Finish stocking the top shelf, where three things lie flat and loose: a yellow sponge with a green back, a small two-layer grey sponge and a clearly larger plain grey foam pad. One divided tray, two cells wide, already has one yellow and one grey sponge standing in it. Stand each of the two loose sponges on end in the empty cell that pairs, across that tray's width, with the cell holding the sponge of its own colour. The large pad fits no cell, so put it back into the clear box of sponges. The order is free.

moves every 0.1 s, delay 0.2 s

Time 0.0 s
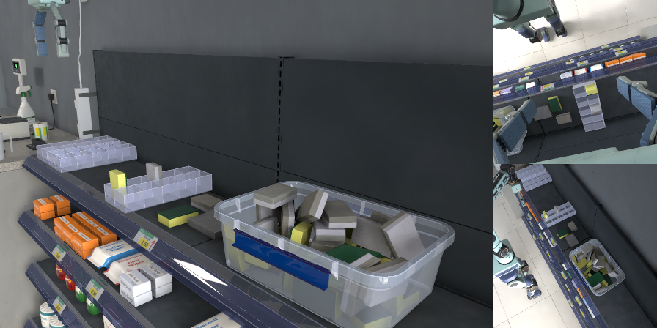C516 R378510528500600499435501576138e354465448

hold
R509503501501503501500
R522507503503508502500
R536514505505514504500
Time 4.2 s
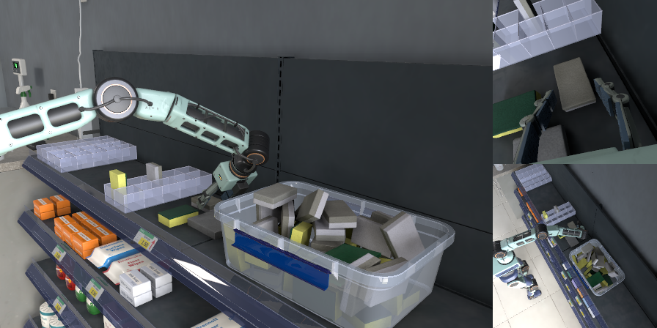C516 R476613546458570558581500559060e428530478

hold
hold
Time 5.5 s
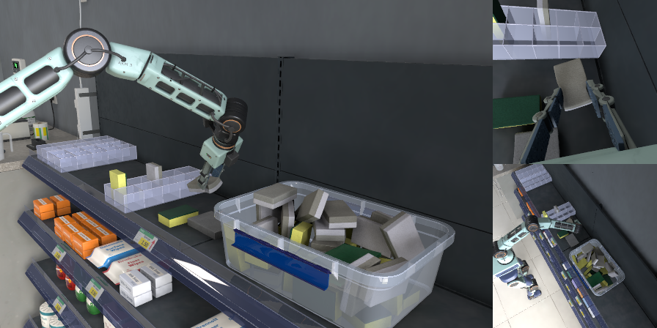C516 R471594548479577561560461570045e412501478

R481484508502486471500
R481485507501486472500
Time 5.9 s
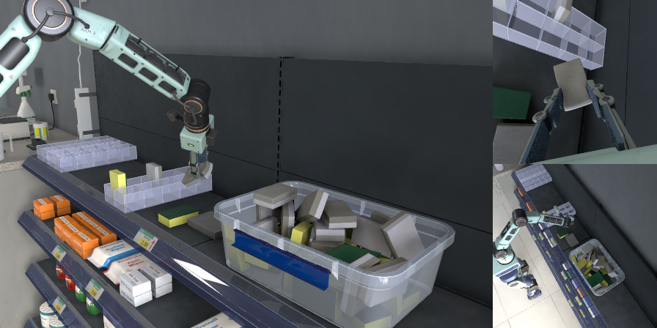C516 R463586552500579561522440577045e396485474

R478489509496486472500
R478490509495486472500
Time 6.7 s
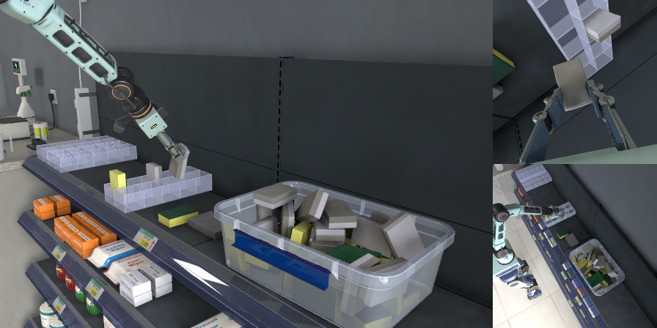C516 R444579560539575554447471579045e370473470

R479501509494495488500
R479501510494495489500
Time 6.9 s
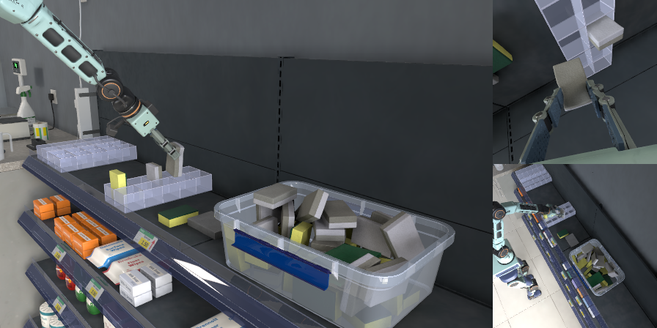C516 R439578562544573552439481577045e363472473

R478506511496497492500
R480512513498499497500
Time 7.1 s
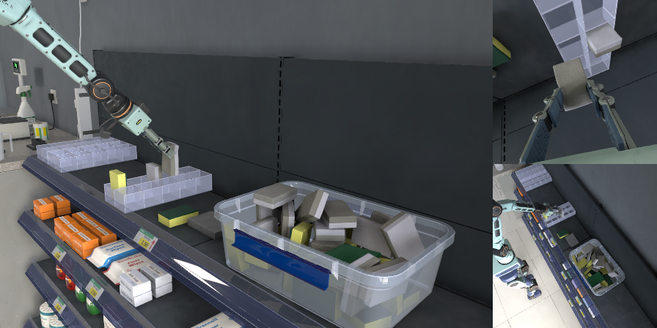C516 R435578564548571551435490576045e355473477

R487511509
R495505504500500500500
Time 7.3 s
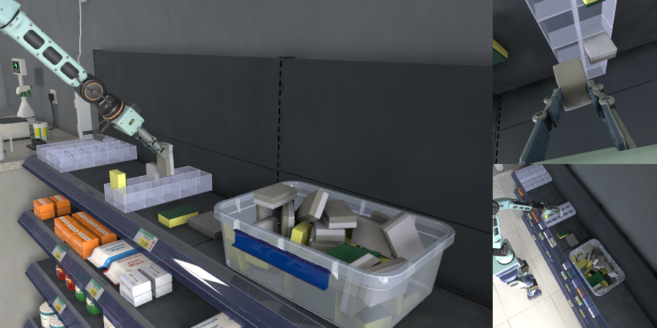C516 R431581567550571550434493575045e350475481

hold
hold
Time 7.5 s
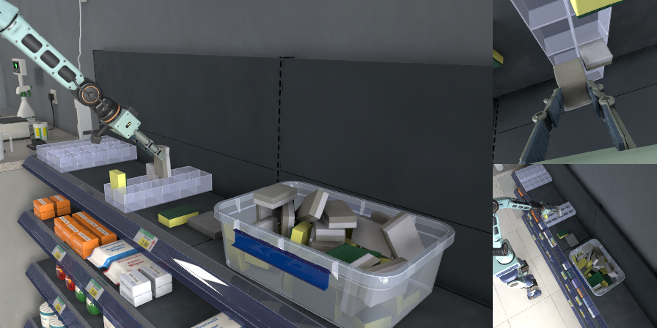C516 R430582568550571550434493575045e349476482

R501507500500499501500
R502515498500499502500
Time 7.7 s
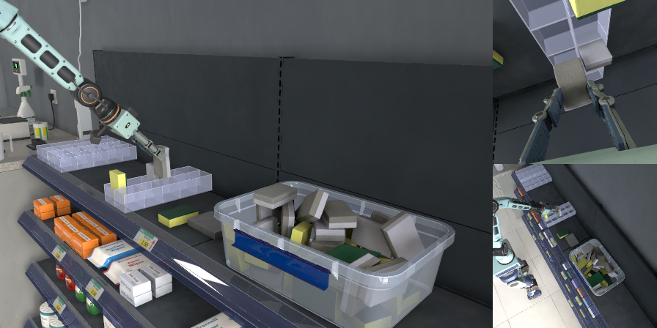C516 R429582568550571550434493575045e349476482

R502519497
R498520498
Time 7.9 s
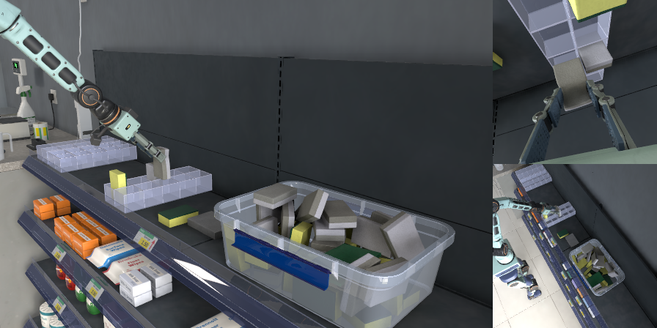C516 R430585567549571550434492575045e353476482

R496524498e508507511
R497527497e509508513
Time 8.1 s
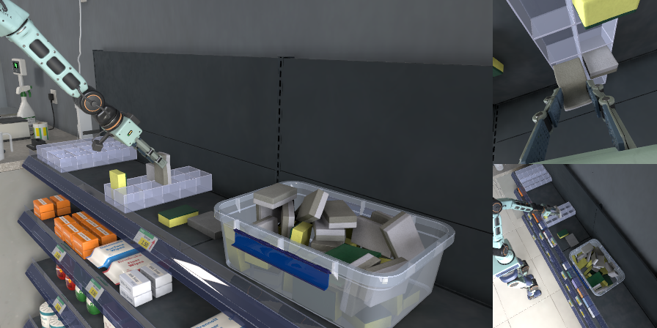C516 R429589567548571551434492575045e356477484

R497524498e510508511
R498518498500500500527e509506508
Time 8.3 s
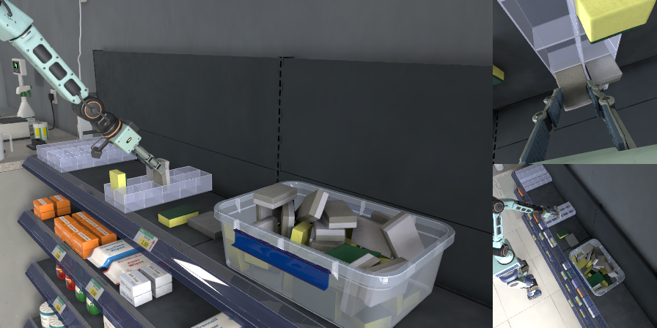C516 R429595566548571551434492575045e358479487

R499510498e505503504
Re502501501
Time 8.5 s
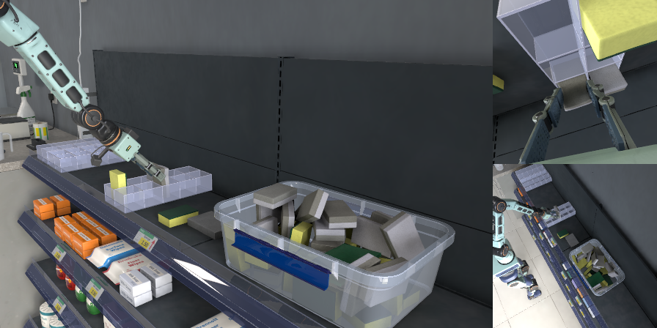C516 R428600566548571551434492575049e360480488

hold
hold
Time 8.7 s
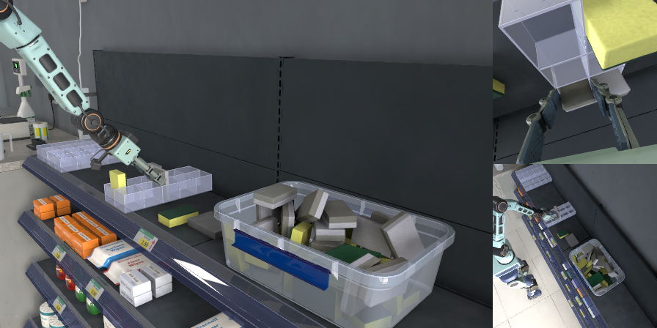C516 R428601566548571551434492575072e360480489

hold
hold
